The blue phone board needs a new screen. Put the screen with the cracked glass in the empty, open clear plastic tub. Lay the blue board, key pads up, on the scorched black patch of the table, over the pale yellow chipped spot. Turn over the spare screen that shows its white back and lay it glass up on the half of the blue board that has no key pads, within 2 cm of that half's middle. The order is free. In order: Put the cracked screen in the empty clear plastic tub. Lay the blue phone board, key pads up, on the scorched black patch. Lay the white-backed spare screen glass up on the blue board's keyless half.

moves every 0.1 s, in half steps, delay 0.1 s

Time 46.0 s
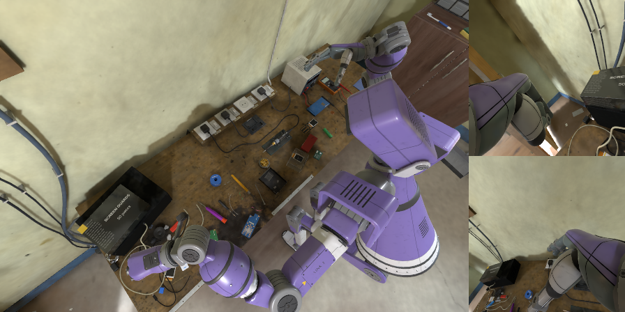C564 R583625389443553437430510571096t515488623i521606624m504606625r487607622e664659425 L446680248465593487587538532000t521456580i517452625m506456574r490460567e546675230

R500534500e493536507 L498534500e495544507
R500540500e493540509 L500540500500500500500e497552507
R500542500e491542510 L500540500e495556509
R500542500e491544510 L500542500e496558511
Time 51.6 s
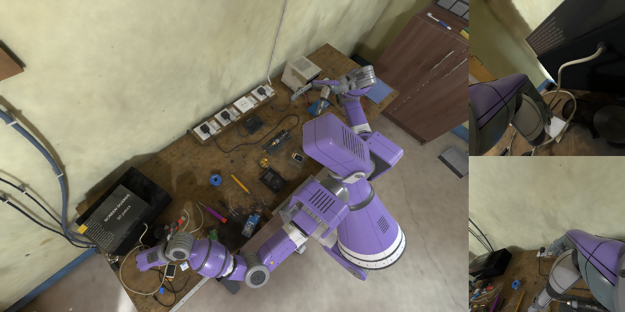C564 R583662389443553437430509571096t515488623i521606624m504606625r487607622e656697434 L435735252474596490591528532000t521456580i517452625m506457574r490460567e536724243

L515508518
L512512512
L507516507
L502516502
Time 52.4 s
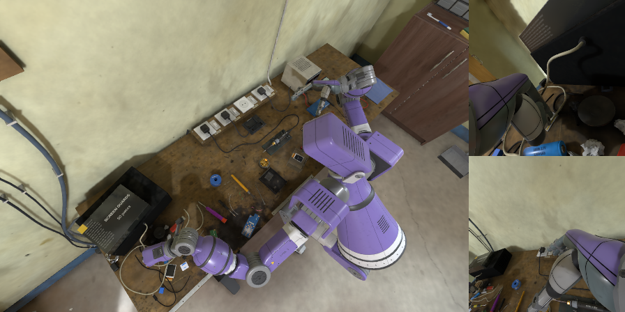C564 R583662389443553437430509571096t515488623i521606624m504606625r487607622e656697434 L438738255474596490590528532000t521456580i517451625m506457574r490460567e538728243

L490508488
L485508480
L482508477
L485508480i499498501
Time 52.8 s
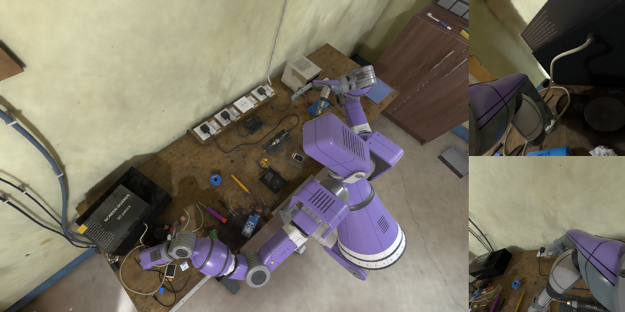C564 R583662389443553437430509571096t515488623i521606624m504606625r487607622e656697434 L435738253474596490590528532000t521456580i518455624m506457574r490460567e537727243

L490508488
L495504495i499496501
L500498500
L500490500i499496501
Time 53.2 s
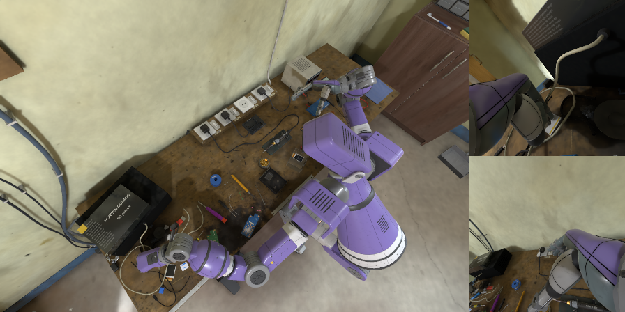C564 R583662389443553437430509571096t515488623i521606624m504606625r487607622e656697434 L434738250474596490591528532000t521456580i517454624m506457574r490460567e536725243

L499480496i499496501
L498478488i500501500
L497486480
L494496477500500502500
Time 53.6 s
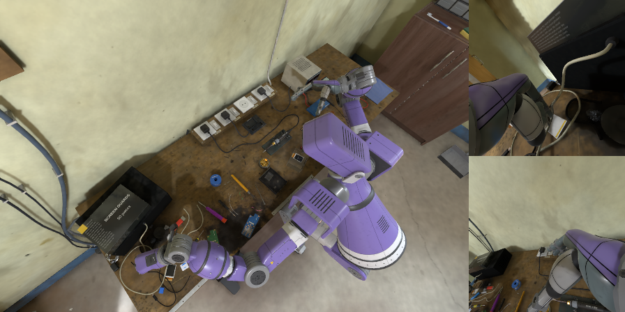C564 R583662389443553437430509571096t515488623i521606624m504606625r487607622e656697434 L434735249474596490591528532000t521456580i517450625m506457574r490460567e536724243

L494504477
L497508482498500502500
hold
L500500498
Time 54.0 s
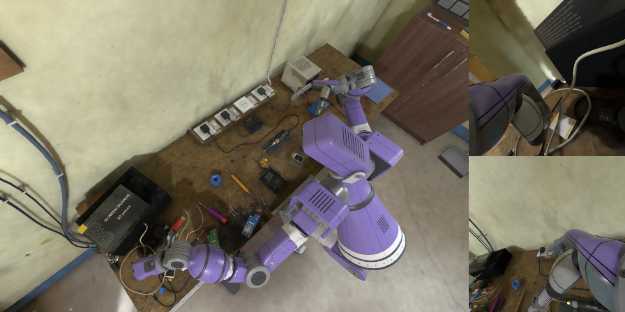C564 R583662389443553437430509571096t515488623i521606624m504606625r487607622e656697434 L433736245473596490590529532000t521456580i517452625m506457574r490460567e536724243

L500500500
hold
L502500500500504502500
L504502499499516506500
L506506499497526509500
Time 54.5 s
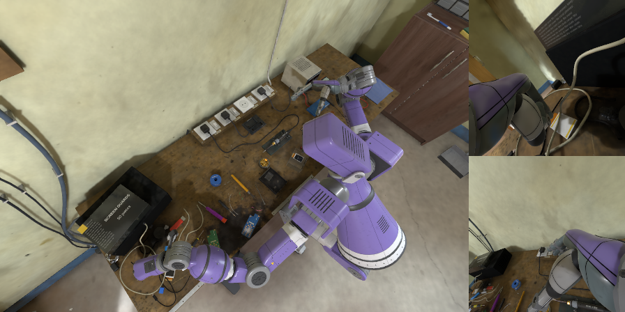C564 R583662389443553437430509571096t515488623i521606624m504606625r487607622e656697434 L433735245471595490591530530000t521456580i517452625m506457574r490460567e537725243

L508508497498528511500
L508510497498528512500
L506512497498522511500
L504512497499516508500
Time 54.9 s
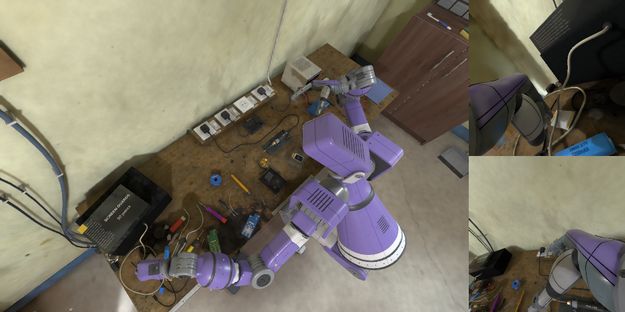C564 R583662389443553437430509571096t515488623i521606624m504606625r487607622e656697434 L434737244462593495592538510000t521456580i517452625m506457574r490460567e542732241

L502510498
L500508500
L500504500
L497504496
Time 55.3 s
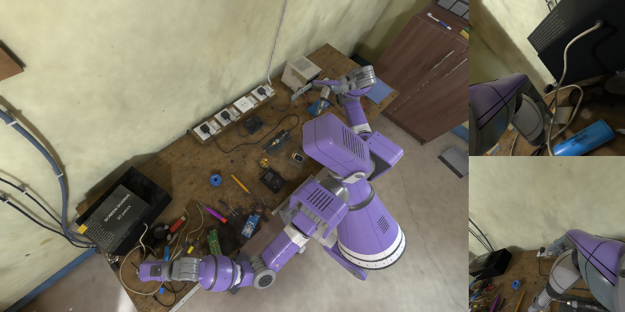C564 R583662389443553437430509571096t515488623i521606624m504606625r487607622e656697434 L434739244460591497591541506000t521456580i517452625m506457574r490460567e544734241

L492504491
L488504488
L486504486
L488504488
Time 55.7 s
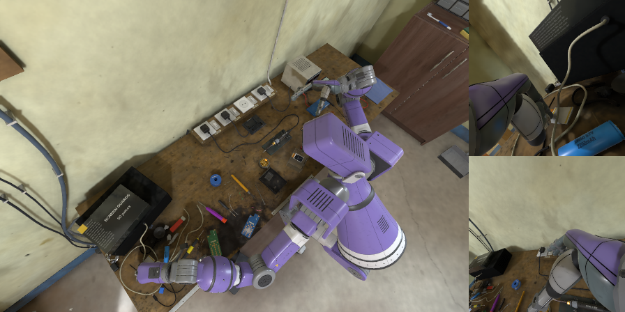C564 R583662389443553437430509571096t515488623i521606624m504606625r487607622e656697434 L433739242460591497591541506000t521456580i517453624m506457574r490460567e543733241

hold
hold
Li500499500
hold
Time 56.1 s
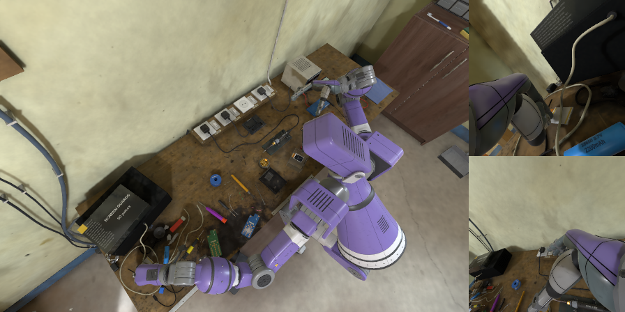C564 R583662389443553437430509571096t515488623i521606624m504606625r487607622e656697434 L432739241460591497591541506000t521456580i517452624m506457574r490460567e542732241

hold
L499504492
L498504486i500501500
L499504480
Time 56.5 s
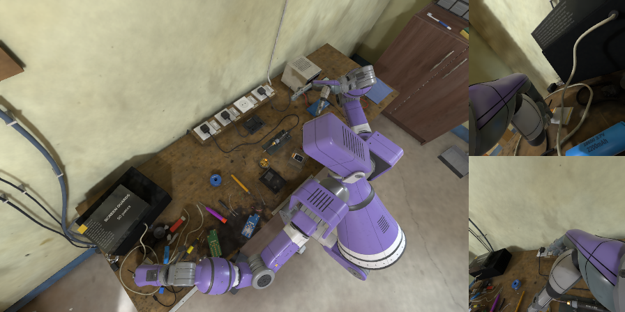C564 R583662389443553437430509571096t515488623i521606624m504606625r487607622e656697434 L431739240460591497591541506000t521456580i517451625m506457574r490460567e542732241

L500504476
L500504476
L498504478
L498504486
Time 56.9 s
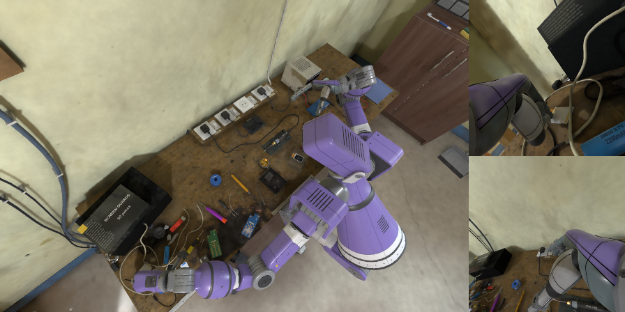C564 R583662389443553437430509571096t515488623i521606624m504606625r487607622e656697434 L431739236459591497591541506000t521456580i517452625m506457574r490460567e542731241

L499502492
L499496496
L502488500
L516484512499506496500
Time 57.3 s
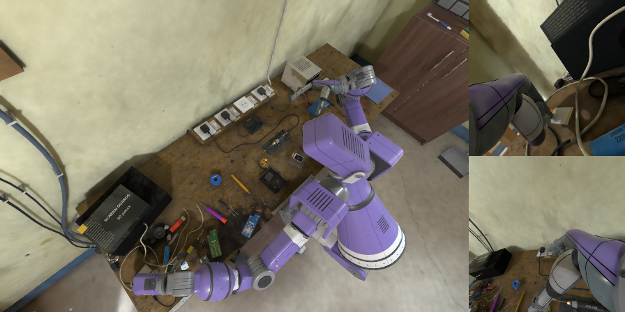C564 R583662389443553437430509571096t515488623i521606624m504606625r487607622e656697434 L431738234460592497591540506000t521456580i517452624m506457574r490460567e542731240

L530486521501512492500
L535494525500514490500
L534500521500514490500
L520502513
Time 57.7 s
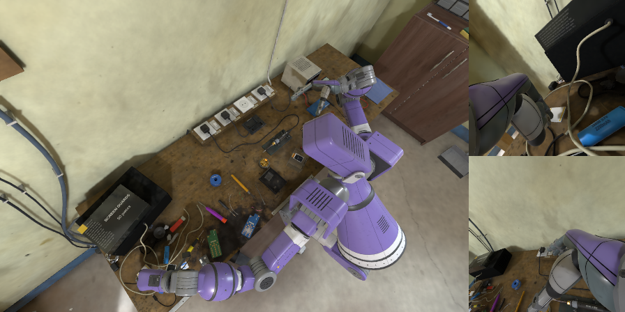C564 R583662389443553437430509571096t515488623i521606624m504606625r487607622e656697434 L437736239465594500594535498000t521456580i517452624m506457574r490460567e543731239

hold
hold
hold
L503506495
L503512493
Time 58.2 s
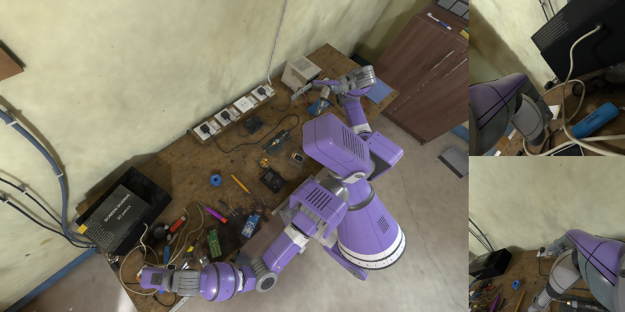C564 R583662389443553437430509571096t515488623i521606624m504606625r487607622e656697434 L439736240466594501594534496000t521456580i517452624m506457574r490460567e544732239

L503514495
L500510500
L498506502
L496502503
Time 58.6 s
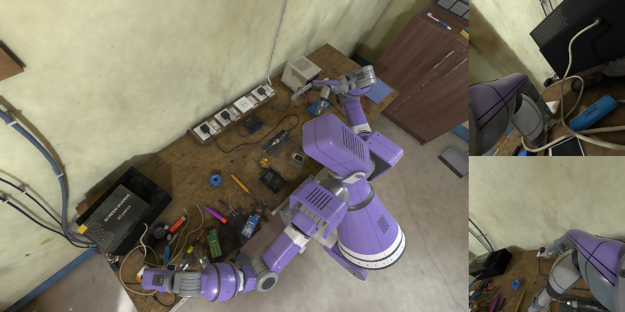C564 R583662389443553437430509571096t515488623i521606624m504606625r487607622e656697434 L440739239466594501594534496000t521456580i517452624m506457574r490460567e545733239

L493500505
L489500508
L488500512
L486500512
